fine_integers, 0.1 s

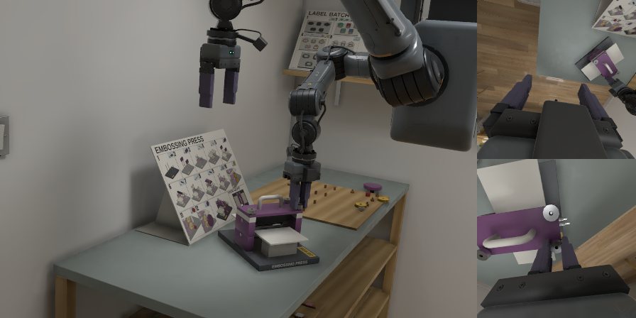R 342 -28 991, 0 0 -100, -55 -84 0, 22. L 432 315 1300, 0 0 -100, 0 -100 0, 94. Base. Camera -181 1391 1459, 44 -87 -23, -88 -47 8
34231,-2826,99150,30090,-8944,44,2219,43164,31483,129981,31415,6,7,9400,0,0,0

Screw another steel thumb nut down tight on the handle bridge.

34285,-2752,99150,27087,-16016,77,36,43169,31525,129979,31417,9,1,9400,17,-13,-1
